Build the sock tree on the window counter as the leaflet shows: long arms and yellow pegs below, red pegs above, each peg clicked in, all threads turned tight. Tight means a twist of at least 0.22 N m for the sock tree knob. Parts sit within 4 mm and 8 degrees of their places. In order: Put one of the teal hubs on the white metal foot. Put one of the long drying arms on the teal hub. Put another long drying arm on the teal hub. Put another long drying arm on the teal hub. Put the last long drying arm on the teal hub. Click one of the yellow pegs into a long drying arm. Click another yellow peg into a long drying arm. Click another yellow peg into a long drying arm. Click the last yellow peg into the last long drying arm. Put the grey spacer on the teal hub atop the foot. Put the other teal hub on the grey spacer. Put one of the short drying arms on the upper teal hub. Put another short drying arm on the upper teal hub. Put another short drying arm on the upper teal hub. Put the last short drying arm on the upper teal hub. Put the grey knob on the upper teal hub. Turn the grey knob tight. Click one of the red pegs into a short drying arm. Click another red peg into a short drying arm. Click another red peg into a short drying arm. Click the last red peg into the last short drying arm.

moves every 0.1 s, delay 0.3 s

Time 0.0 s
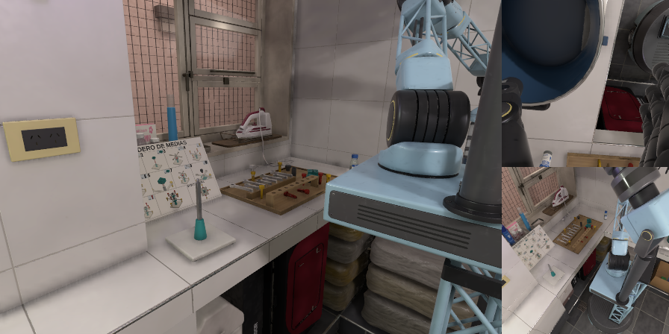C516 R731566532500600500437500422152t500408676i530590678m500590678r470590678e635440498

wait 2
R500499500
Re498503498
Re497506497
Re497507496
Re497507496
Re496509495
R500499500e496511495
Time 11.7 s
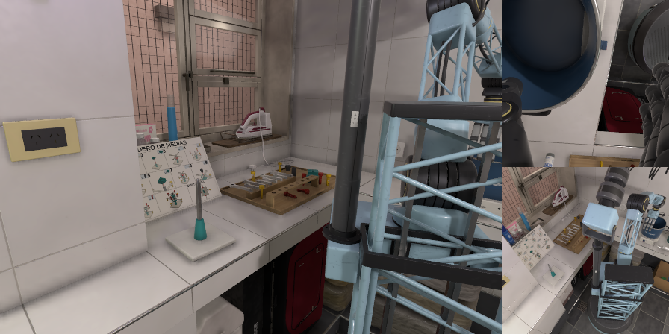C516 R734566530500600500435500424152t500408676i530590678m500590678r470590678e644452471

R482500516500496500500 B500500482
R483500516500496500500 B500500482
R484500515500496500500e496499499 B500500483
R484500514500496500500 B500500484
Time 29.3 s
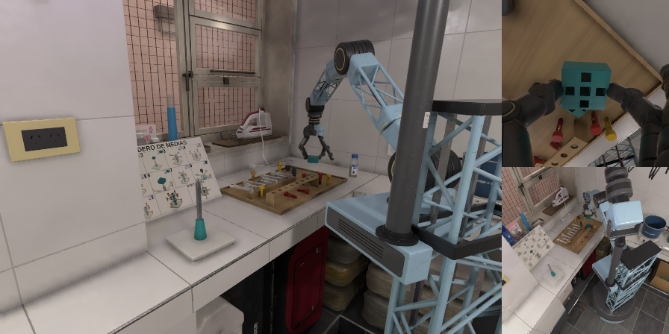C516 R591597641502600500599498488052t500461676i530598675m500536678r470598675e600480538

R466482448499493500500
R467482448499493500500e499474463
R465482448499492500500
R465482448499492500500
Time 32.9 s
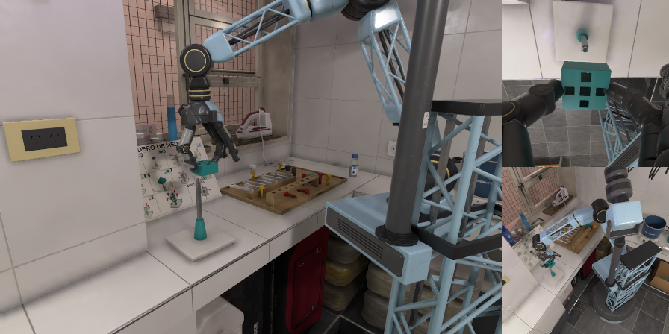C516 R471559459502600503572496569052t500461676i530598675m500536678r470598675e577447458

hold
R496503505
R491507509
R487511514
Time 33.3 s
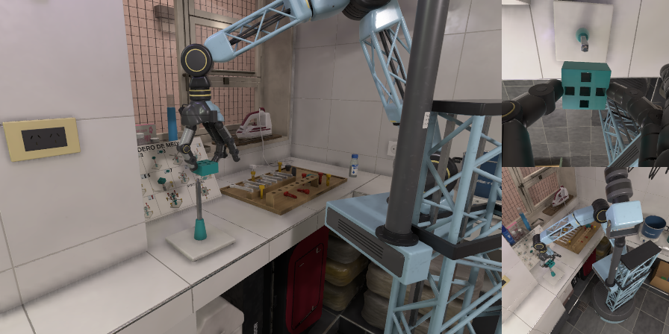C516 R471559459502600503572496569052t500461676i530598675m500536678r470598675e578447458

R485513515
R489516512
R493517508
R497514503
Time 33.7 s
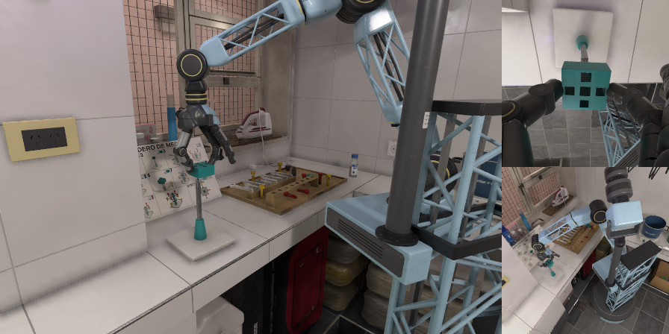C516 R467562464502600503572496569052t500461676i530598675m500536678r470598675e574449460

R499510501
R500508500
R501506500
R501503500
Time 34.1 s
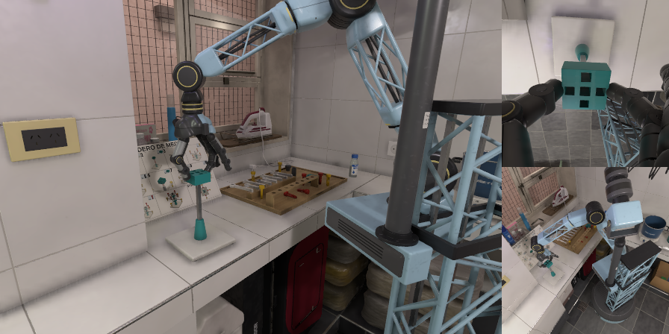C516 R464569467502600503572496569052t500461676i530598675m500536678r470598675e568452462

hold
hold
R500505500
R500512500
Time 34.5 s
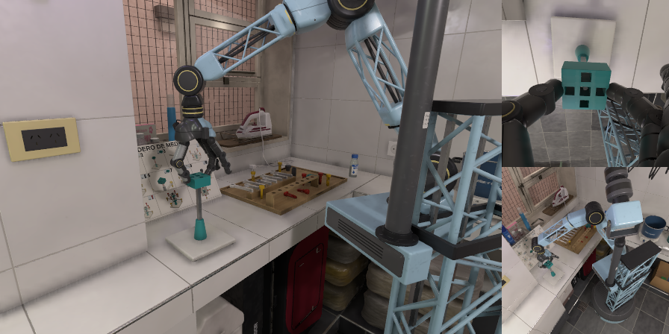C516 R464571467502600503572496569052t500461676i530598675m500536678r470598675e567452462

R500520500
R501524500e490507506
R501526500
R501527501
R500527499
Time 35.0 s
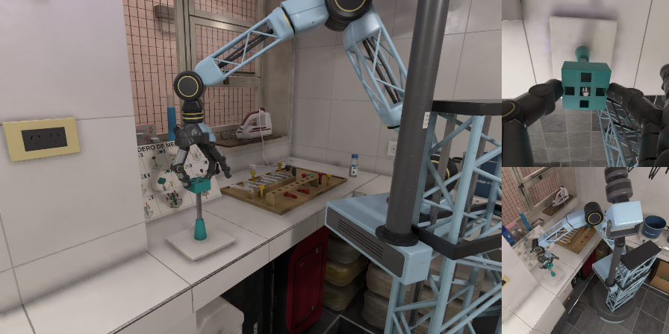C516 R464576467502600503572496569052t500461676i530598675m500536678r470598675e565453462

R500526499
R501525500
R500522501
R500516501
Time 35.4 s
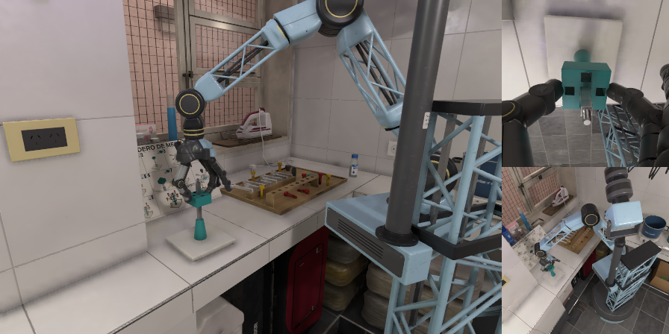C516 R464588467502600503572496569052t500461676i530598675m500536678r470598675e561457464

R500512500
R501509500
R501507500
R500504500
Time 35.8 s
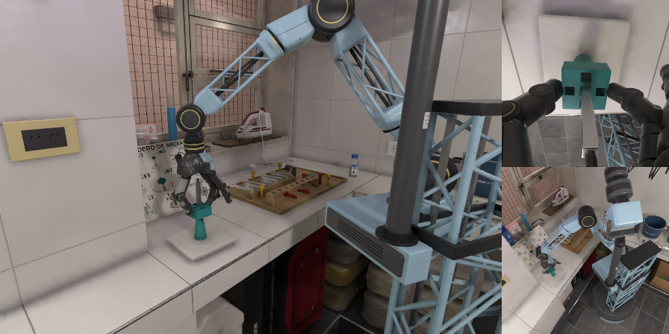C516 R464597467502600503572496569052t500461676i530598675m500536678r470598675e556460465

hold
hold
Rt500515496m500478494
R500499500t500505499m500492499
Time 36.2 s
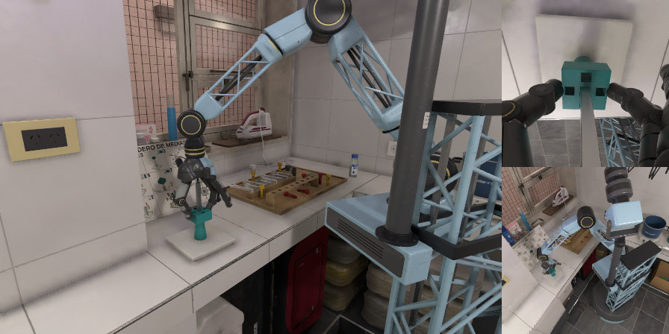C516 R464601467502600503572496569052t500461676i530598675m500536678r470598675e555461465

Rt500499500m500500501
Rm500501500
Rt500499500
R501499500t500499500m500500499
R501493500t500497500m500502500
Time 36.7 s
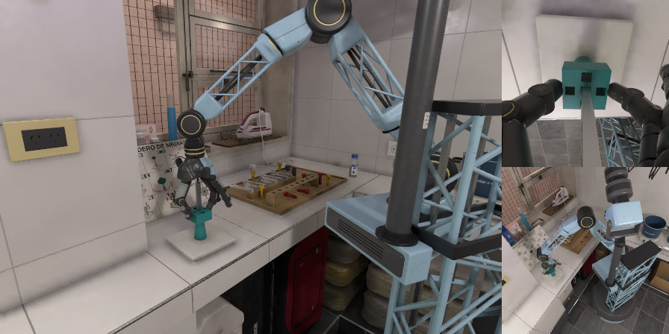C516 R464600467502600503572496569055t500460676i530598675m500538678r470598675e555461465

R501485500t500493500i500509495m500506500r500509495
R500472500i500515491m500507500r500515491
R500460500t500496500i500519487m500505500r500519487
R500449500i500517487m500502500r500517487
R501442501500499499500i500512490r500512490
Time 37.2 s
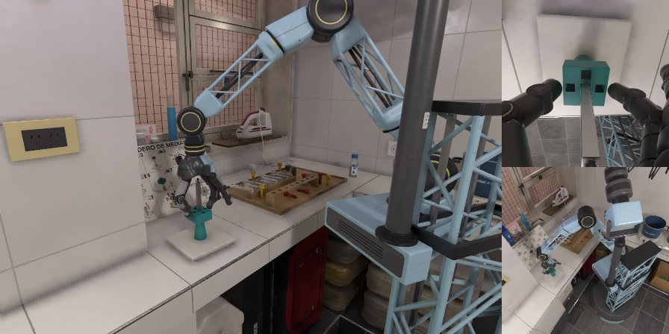C516 R465597467502600503572496569060t500457676i530599675m500540678r470599675e556460465

R502440506500494499500i500508494r500508494
R505443513499488499500t500502500i500505496m500498500r500505496
R509459524498480499500t500505500m500495500
R512477532498472499500t500509500m500491500
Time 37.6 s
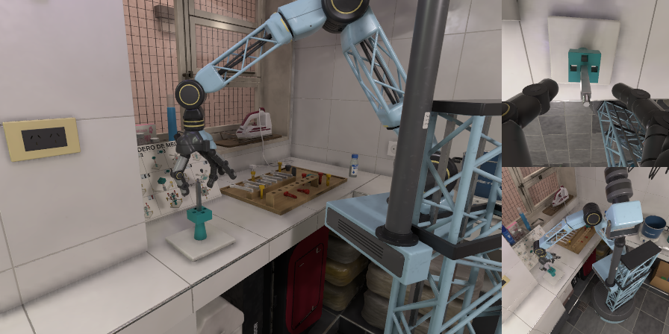C516 R464577467502600503572496570068t500453676i530620661m500545678r470620661e566453462

R513495537498467499500t500511500m500489500e511498520
R513505536498467499500t500512500m500488500e508500522
R513510536498467499500t500512500m500488500
R513510536498467499500t500512500m500488500
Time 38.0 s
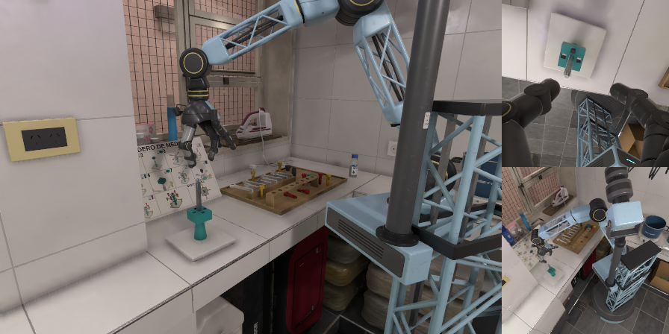C516 R468559476501600502549497587061t500457676i530625657m500541678r470625657e575449465

R514510536498467500500t500503499i500499501m500496499r500499501
R514510537498468500500t500509497i500495504m500487496r500495504
R514511536499468500500t500502500i500499500m500498500r500499500
R514512536499467501500t500501500i500501499r500501499
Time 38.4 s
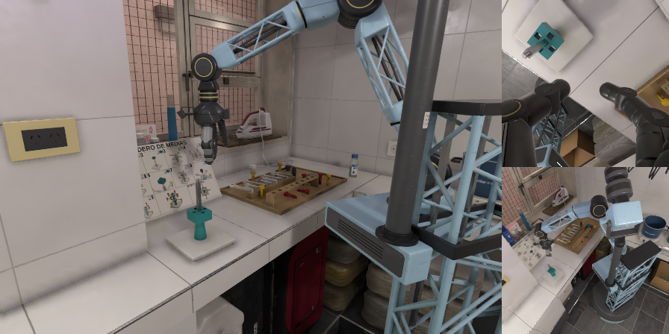C516 R473562491502600500501500600034t500470676i530625657m500527678r470625657e578449474

R514513536498467501500t500506499i500499501m500492498r500499501
R514514536498468501500t500499501i500502499m500501501r500502499
R513516536498468501500t500500501m500499500
R514517536499467501500t500506499i500497503m500492498r500497503
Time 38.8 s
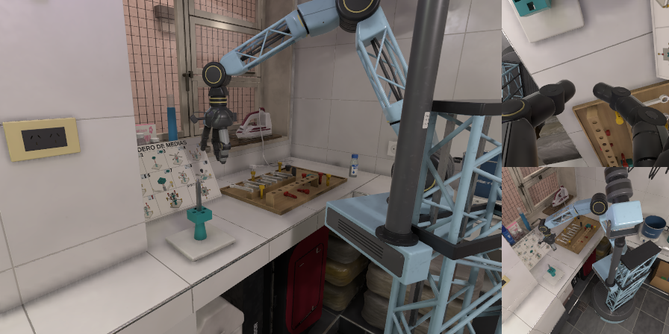C516 R479567506501600498453502588023t500475675i530623658m500521677r470623658e581450482

R514517536499467501500t500500501i500500499m500503501r500500499
R513518536499467502500
R513519536498468502500i500503497m500507502r500503497e509514533
R514520536498468502500r500505496e509516535
